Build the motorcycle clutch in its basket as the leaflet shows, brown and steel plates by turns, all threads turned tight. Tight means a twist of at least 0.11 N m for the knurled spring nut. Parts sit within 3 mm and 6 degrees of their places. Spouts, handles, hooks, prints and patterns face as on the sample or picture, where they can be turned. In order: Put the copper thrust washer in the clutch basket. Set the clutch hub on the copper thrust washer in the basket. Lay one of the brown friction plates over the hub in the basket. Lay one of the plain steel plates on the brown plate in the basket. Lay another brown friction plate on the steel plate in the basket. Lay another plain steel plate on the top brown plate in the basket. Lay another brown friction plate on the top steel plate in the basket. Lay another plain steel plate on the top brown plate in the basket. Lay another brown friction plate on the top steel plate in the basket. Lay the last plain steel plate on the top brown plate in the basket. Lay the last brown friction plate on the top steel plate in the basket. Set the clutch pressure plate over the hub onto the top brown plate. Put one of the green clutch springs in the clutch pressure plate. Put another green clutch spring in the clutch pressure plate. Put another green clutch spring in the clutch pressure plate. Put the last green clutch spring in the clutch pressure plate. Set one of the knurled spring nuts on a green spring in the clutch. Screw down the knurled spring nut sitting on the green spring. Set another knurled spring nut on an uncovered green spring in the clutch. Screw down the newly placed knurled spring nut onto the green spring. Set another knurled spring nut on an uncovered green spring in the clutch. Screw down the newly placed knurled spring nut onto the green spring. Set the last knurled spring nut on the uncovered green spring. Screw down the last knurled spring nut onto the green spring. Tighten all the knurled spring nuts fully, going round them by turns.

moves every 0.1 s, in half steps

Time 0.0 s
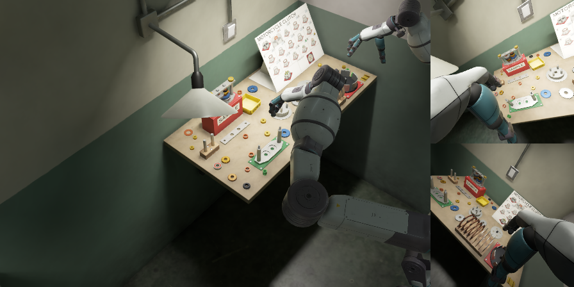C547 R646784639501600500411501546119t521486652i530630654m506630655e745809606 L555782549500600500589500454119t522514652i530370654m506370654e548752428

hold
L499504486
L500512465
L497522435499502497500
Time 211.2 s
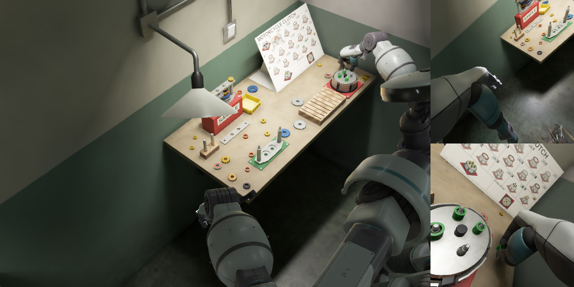C547 R649849702510599510427501568003t521542653i524576654m508555591e701808577 L486795432515597480558475423119t522514652i530370654m506370654e527713316

Rt501508498m500500496
Rm500500496
Rm500500496
Ri501493498m500500496
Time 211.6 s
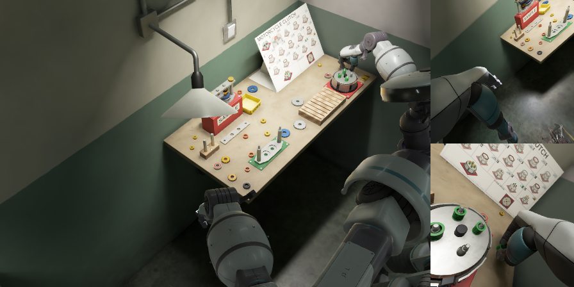C547 R649849702510599510427501568002t522543653i524576654m508555586e701808577 L486795432515597480558475423119t522514652i530370654m506370654e527713316

Rm500500496
R500498500
R500486500m500500496
R501468498
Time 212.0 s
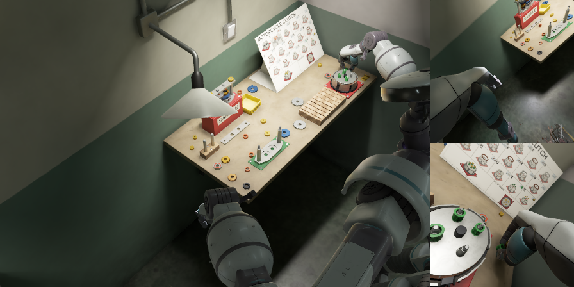C547 R649847702510599510427501568002t522543653i524576654m509555581e702808577 L486795432515597480558475423119t522514652i530370654m506370654e527713316

R501440484500498500500m500501497
R497418466
R496406447500496500500e532496488
R494408432498494499500
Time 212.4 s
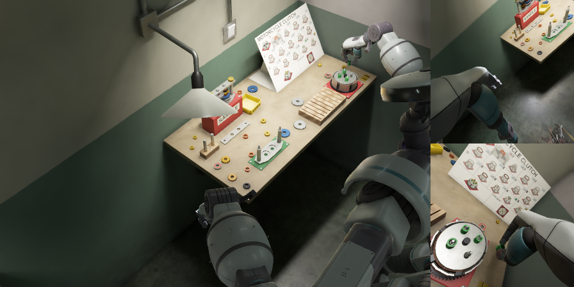C547 R648829694510599511425501566002t522543653i524576654m509556579e707807576 L486795432515597480558475423119t522514652i530370654m506370654e527712316

R493442417498490499500
R493480407498488501500
R496502420498492501500
R496502447
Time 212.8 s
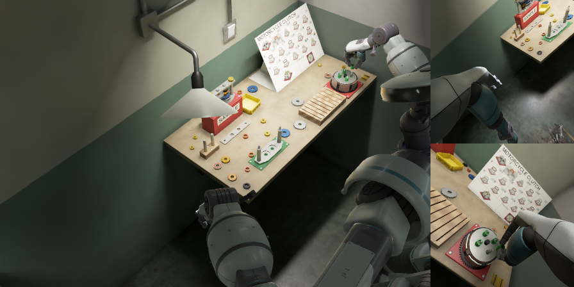C547 R647824677509599512421500562002t522543653i524576654m509556579e716811568 L486795432515597480558475423119t522514652i530370654m506370654e527712316

R498504472
hold
hold
hold
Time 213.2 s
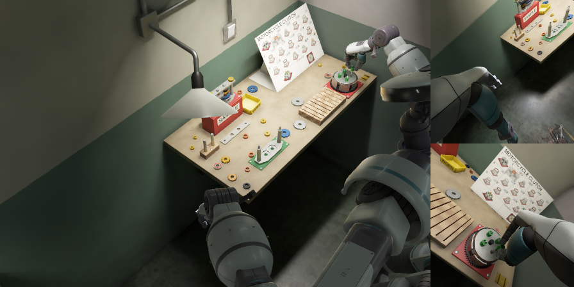C547 R647824674509599511421501562002t522543653i524576654m509556579e717812566 L486795432515597480558475423119t522514652i530370654m506370654e527712316

hold
hold
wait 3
R500510500501498502500
R500520500503498503500
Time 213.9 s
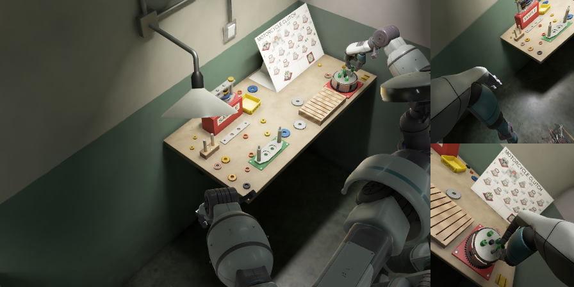C547 R647826674508599511421500561002t522543653i524576654m509556579e717812565 L486795432515597480558475423119t522514652i530370654m506370654e527712316

R501524498
R500520500
R500522500
R500522500
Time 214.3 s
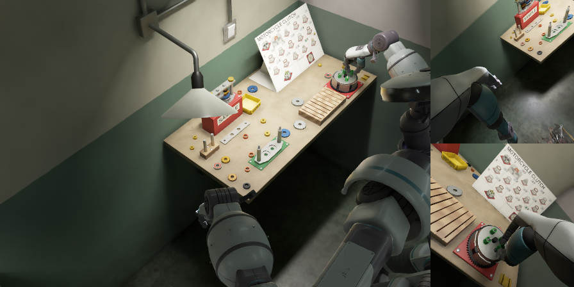C547 R647831674508599512421499561002t522543653i524576654m509556579e717814563 L486795432515597480558475423119t522514652i530370654m506370654e527712316

R500514500
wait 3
Rt500504499i500496499
Rt500501500i500499500
Rt500499500i500501500
hold
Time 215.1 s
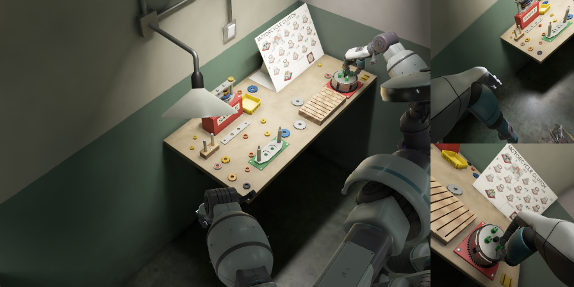C547 R647832674508599512421499561004t521542653i524577655m509556579e717815563 L486795432515597480558475423119t522514652i530370654m506370654e527712316

Rt500499500i500501500
hold
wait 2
Rt500499500i500501500
hold
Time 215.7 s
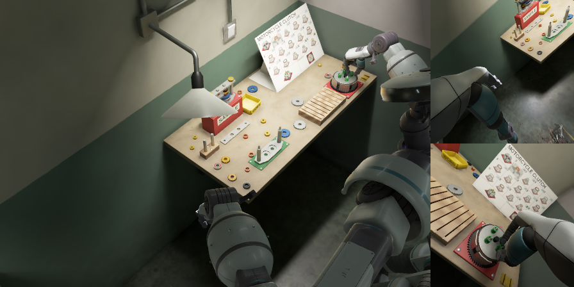C547 R647832674508599512421499561006t521541653i524578655m509556579e717815563 L486795432515597480558475423119t522514652i530370654m506370654e527712316

hold
Rt501497500m500498504
Rm500499504
Rt500497500m500499509
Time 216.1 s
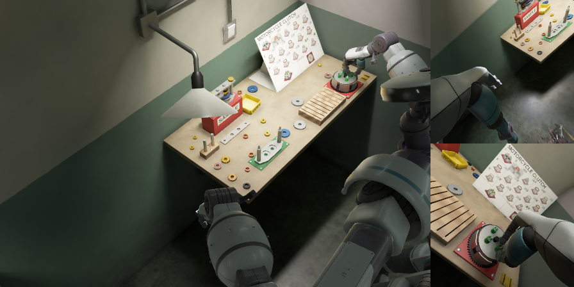C547 R647832674508599512421499561008t522539653i524579655m509554582e717815563 L486795432515597480558475423119t522514652i530370654m506370654e527712316

Rm500500507
Rm500500505
Rt500499500m500500503
R500492500m500500503
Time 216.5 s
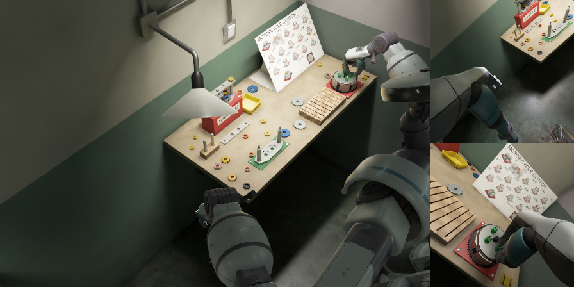C547 R647832674508599512421499561009t521537653i524579655m509554589e717815563 L486795432515597480558475423119t522514652i530370654m506370654e527712316

R500478500
R500470500m500500503
R500470500
R500478500e496498505
